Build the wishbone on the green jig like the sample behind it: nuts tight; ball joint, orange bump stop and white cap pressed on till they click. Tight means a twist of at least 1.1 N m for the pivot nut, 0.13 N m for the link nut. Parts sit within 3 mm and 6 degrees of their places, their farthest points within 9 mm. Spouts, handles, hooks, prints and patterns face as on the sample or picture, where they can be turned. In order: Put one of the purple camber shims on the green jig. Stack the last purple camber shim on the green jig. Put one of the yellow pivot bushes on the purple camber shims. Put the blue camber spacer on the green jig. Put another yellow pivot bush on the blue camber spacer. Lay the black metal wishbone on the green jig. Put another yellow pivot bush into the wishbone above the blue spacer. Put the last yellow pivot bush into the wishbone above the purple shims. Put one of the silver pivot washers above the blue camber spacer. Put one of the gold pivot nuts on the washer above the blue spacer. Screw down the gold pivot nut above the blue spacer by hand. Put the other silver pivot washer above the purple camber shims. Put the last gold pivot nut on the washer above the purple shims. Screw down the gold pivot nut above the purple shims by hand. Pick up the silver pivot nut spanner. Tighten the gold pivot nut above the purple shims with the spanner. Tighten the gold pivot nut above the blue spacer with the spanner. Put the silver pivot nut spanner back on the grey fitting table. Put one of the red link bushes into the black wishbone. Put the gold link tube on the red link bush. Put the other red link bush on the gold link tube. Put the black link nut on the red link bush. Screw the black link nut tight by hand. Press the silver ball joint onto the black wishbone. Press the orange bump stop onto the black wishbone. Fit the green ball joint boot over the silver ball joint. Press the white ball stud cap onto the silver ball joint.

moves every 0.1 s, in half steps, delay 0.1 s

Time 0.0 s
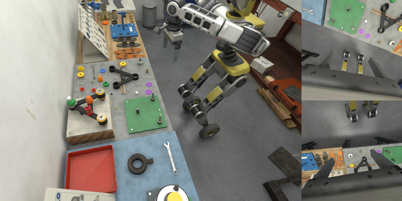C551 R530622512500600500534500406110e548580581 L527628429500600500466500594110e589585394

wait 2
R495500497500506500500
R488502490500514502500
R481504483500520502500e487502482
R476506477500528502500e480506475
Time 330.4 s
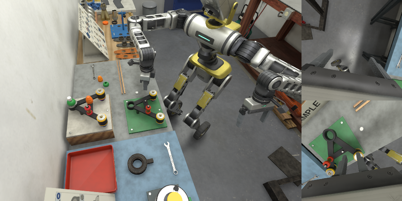C551 R497675423499600500506501600028e478623496 L614661351505597475402500478110e678631381

R486512609502462500500
R488512609502462500500
R486512611502462500500
R486512611500462500500
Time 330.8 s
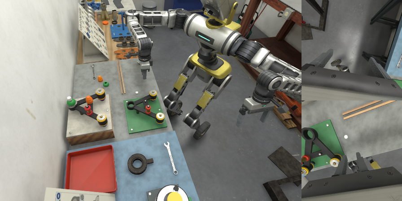C551 R495678447500600500478500598028e475625519 L614661351505597475402500478110e678631381

R486512609500462500500
R486512609502462500500
R486510607502462500500
R488510607502464500500
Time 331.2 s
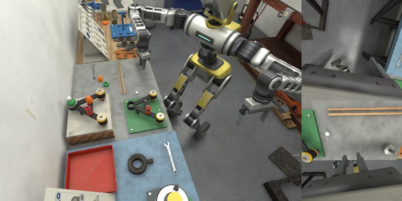C551 R491680471499600500451500587028e482626545 L614661351505597475402500478110e678631381

R488510607502464500500
R486512607502462500500
R486516607500462500500
R489522601500464500500
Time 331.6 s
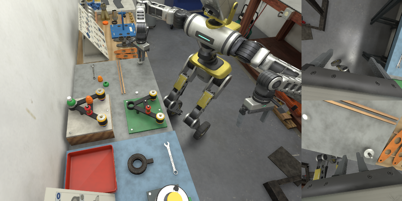C551 R488683494500600500429500570028e498625569 L614661351505597475402500478110e678631381

R492528580502470500500e567496559
R492532556502476500500e546500536
R494522529500486500500e525502519
hold
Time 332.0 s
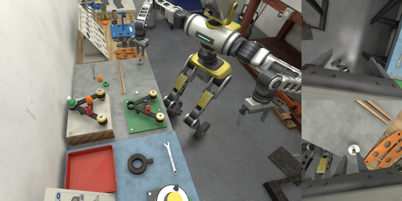C551 R487689510500600500416500554028e509625578 L614661351506597475402500478110e678631381

hold
hold
hold
R500520500
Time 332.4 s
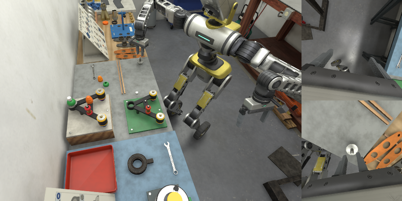C551 R487689510500600500416500554028e509625578 L614661351506597475402500478110e678631381

R498542500
R498552500
R500550500
R500540500
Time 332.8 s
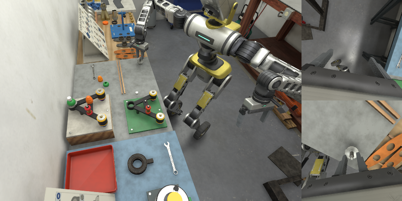C551 R486699510500600500416500554028e507625577 L614661351506597475402500478110e678631381

R500526500
R500512500
hold
hold
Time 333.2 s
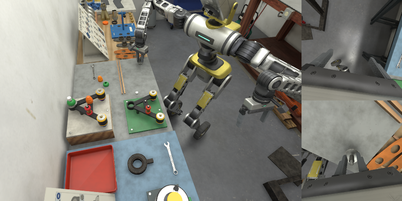C551 R486703510500600500416500554028e506625576 L614661351506597475402500478110e678631381

R500500500500500500472
hold
hold
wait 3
R500482500
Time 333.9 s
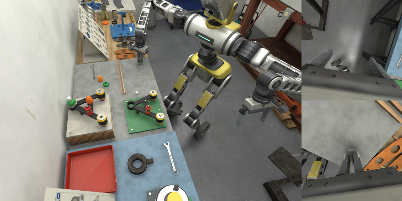C551 R486703510500600500416500554013e506625576 L614661351506597475402500478110e678631381

R501464494
R498452462500498500500
R493450428500494500500
R490458404500492500500
